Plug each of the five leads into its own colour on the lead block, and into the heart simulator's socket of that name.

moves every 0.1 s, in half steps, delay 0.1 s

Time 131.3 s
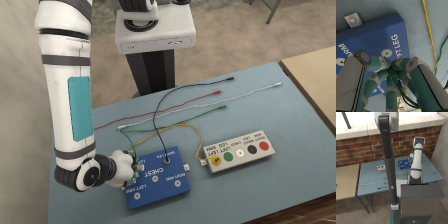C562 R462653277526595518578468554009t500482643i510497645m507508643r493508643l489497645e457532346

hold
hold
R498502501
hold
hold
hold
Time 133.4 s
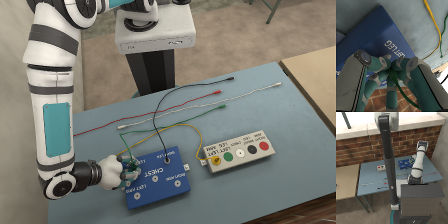C562 R462658277557579522576439520009t500483642i510497645m507508643r494508643l489498645e446545340

hold
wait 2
Rt500514491i469510475r516479479l531509475
Rt500510495i478507484m488485487r511485487l523506484
Rt500500501i496501496m499499498r501499498l504500496
Rt500494504i510496501m506510503r493510503l490496501
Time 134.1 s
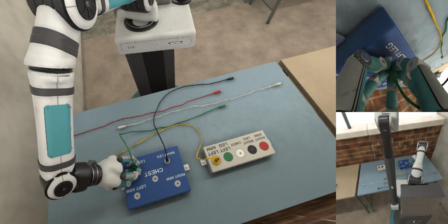C562 R461658277558579522576439520009t500483642i511497645m507508643r494508643l489498645e446546340

Rt500493504i512495501m508512503r492511503l488495501
R501502502t500493504i513495502m508511504r492511504l488494502
Rt500493503i507498501m504505501r497505501l494497501
Rt500493503i502500500m501501500
R501502502500500503500t500493503l501501500
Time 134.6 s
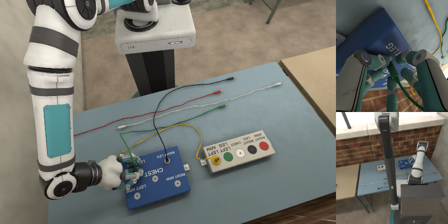C562 R461658277557579522576439520030t500480645i524492647m515520647r486520647l477492646e446546340

R501496502494500518500t500492503i499500500
R502492503488500533500t500492503
R504486505484500541500t500492503
R504486505485500542500r500500501
R504486502485500542500t500502499m499500500
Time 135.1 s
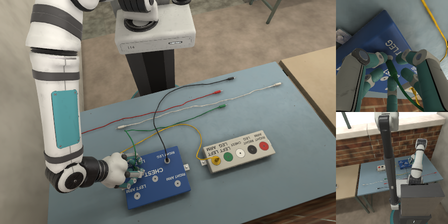C562 R461657277540590516587457524034t500472648i523492646m514519646r486520646l477493646e452536344

R504488502484500541500t500506498i499501500m499499500r500499500l501500500
R502486503484500541500t500508498i496501500m497497500r502496500l504501500
R502486503485500540500t500509496i491503496m495493496r506492495l509503496
R503492500490500526500t500501500i499500500m500499500r501499500l501500500
R501498502t500502501i499501501m499499501r501499501l501500501
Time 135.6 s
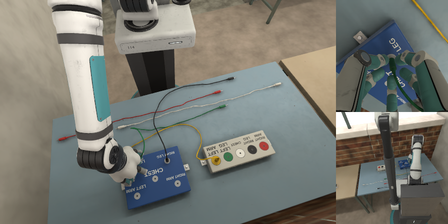C562 R461654277504600502596496528025t500479646i519494646m512516646r488516646l481494646e463524352

Rt500502501i499500502m500499502r500499502l501500502
Rt500504501i497501501m498497501r502497501l503501501
Rt500505500i495502500m497496500r503496500l505502500
Rt500505500i495502500m497496500r503496500l505502500
Rt500506500i495502500m496496500r503495500l505502500
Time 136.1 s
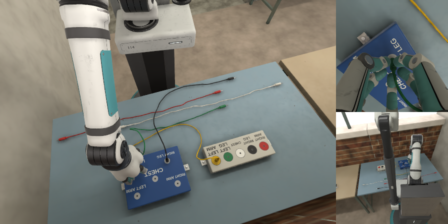C562 R461653277500600500596500528017t500483647i516495647m510513647r490514647l484495647e464523353

Rt500505500i494502500m496496500r503495500l506502500
Rt500505500i494502500m496495500r504495500l506502500
Rt500506499i494502499m500499499r501500499l507502500
Rt500507499i491502501m500500499l509503501
Rt500507499l507502500
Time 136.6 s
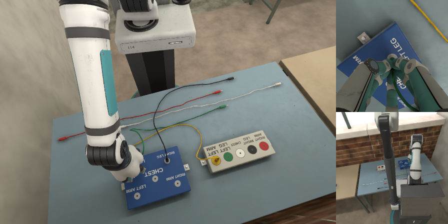C562 R461653277500600500596500528007t500489648i511497648m507509648r493509648l489497649e464523353

R500508503t500507496i488503492m493491494r507490494l513504493
R500516503t500507495i487503491m492490494l515504493
R500524503i486502493m493490495
R500528503i486503494
R500528503
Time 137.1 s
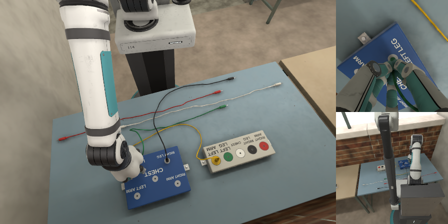C562 R461654276500600500596500528003t500493647i509498650m507508647r494508647l492498651e464524352

R501532504
R501534504
hold
Rr506491495
hold
R501530504
R500516503
R498502501
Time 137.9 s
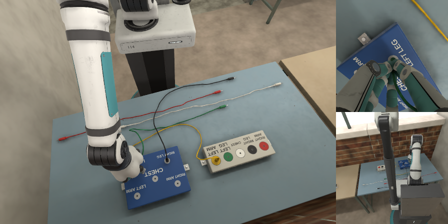C562 R461654276500600499596501528003t500493647i509499651m507508647r494509647l492499651e464524352

R498498501t500501498i493501495m496497496r503496497l508501496
R498498501t500490500i506496497m503506499r496505499l494497498
R498490501t500483501i516493498m507512499r492511499l484494497
R498480501t500484500i515493498m508512499r491512499l481493498
R494468502t500490500i511496499l487495498
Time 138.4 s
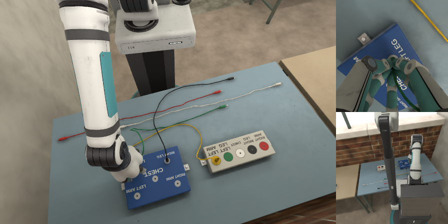C562 R461653276500600500596500528015t500484647i514496648m509513646r491512646l488497649e464523353

R490462503m503504501r497504501
R481462502
R474472503
R480486500
hold
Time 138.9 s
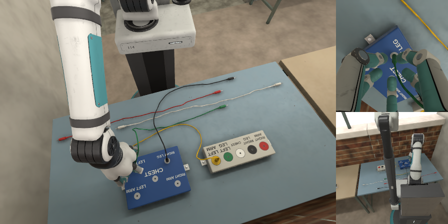C562 R457644276500600500596500528035t500474647i524492647m516521647r485521647l475492647e463519357

R501502502
hold
hold
hold
hold
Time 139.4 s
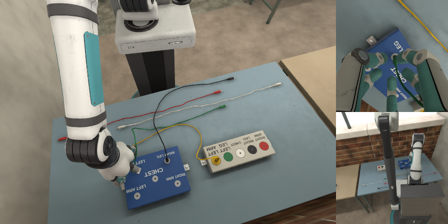C562 R456643276500600500596500528035t500474647i524492647m515521647r485521647l475492647e462519357

R506480508490506500500t500504500i497501500m497497500r502497500l504501500
R514460514482516499500t500507497i489503495m493491495r506492495l510504495
R528452526478530497500t500501500i498501500m499499500r501499500l502501500
R543460535479542496500t500503499i496501498m498496498r503497498l504501498
R555466541481552492500t500509496i488504494m493490494r508490494l512504494
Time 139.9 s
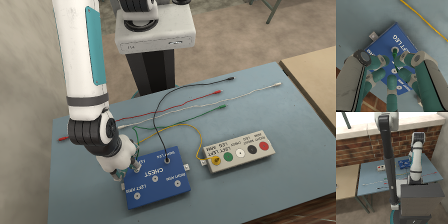C562 R459637279500599489599502516023t500479645i518494645m511516645r488516645l481494645e464512366

R560472544484558487500t500501500i499500500m499499500r500499500l501500500
R562478546489560483500t500496502i505498503m503504503r497504503l495499503
R562484546492560481500t500494503
R562488546497560480500
R560492544498562478500
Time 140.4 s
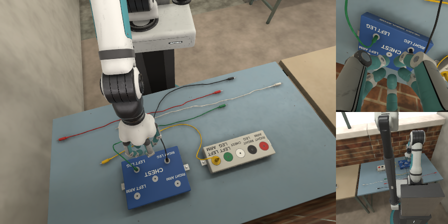C562 R474629289501597476595492469022t500480646i518494646m511515645r489515645l482494645e469502382

R560494544501562479500i501500500
R562496546501560479500
R563500544503560478500
R563502544505560478500
R560504544507560477500
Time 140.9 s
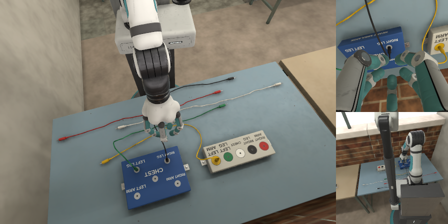C562 R492627302505596473556475421027t500478646i521493647m513517647r487518647l479494647e473499392

R560506544508560478500
R563508544510560480500
R563510544510560480500
R560512544510560480500
R562514543511560481500
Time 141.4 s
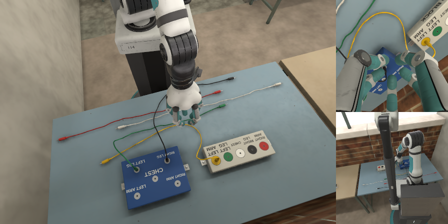C562 R510629314509597476500476403027t500478646i521493647m513517647r487518647l479494647e476498397

R563518544514560482500
R562520546515560483500
R560522544513562484500
R562526543514562486500
R562532543516560488500
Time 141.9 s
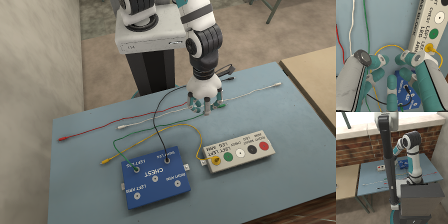C562 R527633326511598481444490417027t500478646i521493647m513517647r487518647l479494647e481499396

R562534543515560490500
R562540543517562492500
R562550543516562495500
R562564543516562498500
R559576543517560502500
